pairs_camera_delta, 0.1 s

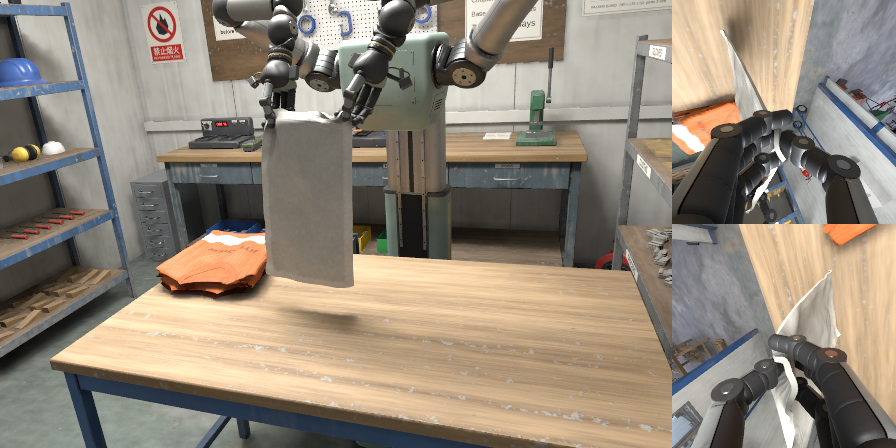R -149 -244 1241, -8 99 -14, 51 16 84, 0, tips 0 -5 145, 23 -5 143, 0 12 149, -23 -4 144. L 25 -237 1135, -46 89 6, -31 -10 -94, 0, tips 0 4 142, 23 -1 143, 0 -13 147, -23 -1 144. Base. Camera 1449, -8 -94 -33

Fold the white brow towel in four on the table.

R: position x=-1 y=+6 z=-2 thumb thumb_x=+0 thumb_y=+15 thumb_z=-8 index index_x=+0 index_y=+0 index_z=+0 middle middle_x=+0 middle_y=-16 middle_z=-7 ring ring_x=+0 ring_y=-3 ring_z=-1 | L: position x=-2 y=+5 z=-2 thumb thumb_x=+0 thumb_y=-9 thumb_z=-5 index index_x=+0 index_y=+0 index_z=+1 middle middle_x=+0 middle_y=+13 middle_z=-5 ring ring_x=+0 ring_y=+0 ring_z=+0 | base forward=+0 left=+0 turn_left=+0.0
